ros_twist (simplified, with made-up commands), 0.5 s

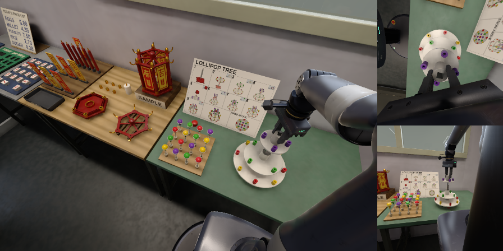R 451 44 250, 0 0 -100, 87 50 -1, 32. Base. Camera 8 185 757, 55 26 -80, 42 -91 0

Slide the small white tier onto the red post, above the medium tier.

twist: {linear: {x: -0.002, y: 0.001, z: -0.048}, angular: {x: 0.00, y: 0.00, z: 0.02}}
gripper: {position: 0.022}
cmd_vel: {linear: {x: 0.000, y: 0.000}, angular: {z: 0.000}}
